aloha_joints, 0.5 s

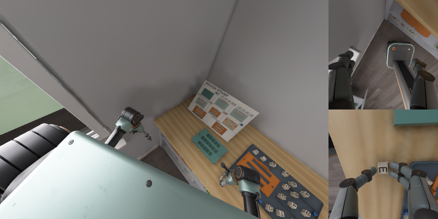R joints -19 12 102 12 -83 32, 309 -298 32, 0 0 -100, 87 -49 0, 29, tips 0 -23 145, 12 23 147, -12 22 146. L joints -17 17 122 17 -104 99, 321 290 154, 0 0 -100, 0 -100 0, 126, tips 0 75 145, 12 -74 147, -12 -74 147. Torso joints 892. Base. Camera 118 28 844, 54 23 -81, 39 -92 0
[-0.292, 0.303, 2.132, 0.300, -1.817, 1.735, 1.00, 0.000, 0.075, 0.145, 0.012, -0.074, 0.147, -0.012, -0.074, 0.147, -0.325, 0.216, 1.774, 0.211, -1.442, 0.560, 0.23, 0.000, -0.023, 0.145, 0.012, 0.023, 0.147, -0.012, 0.022, 0.146, 0.892, 0.000, 0.000, 0.000]

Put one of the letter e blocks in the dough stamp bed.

[-0.292, 0.302, 2.133, 0.299, -1.817, 1.735, 1.00, 0.000, 0.075, 0.145, 0.012, -0.074, 0.147, -0.012, -0.074, 0.147, -0.323, 0.214, 1.764, 0.209, -1.433, 0.558, 0.16, 0.000, -0.018, 0.145, 0.012, 0.018, 0.147, -0.012, 0.018, 0.146, 0.892, 0.000, 0.000, 0.000]
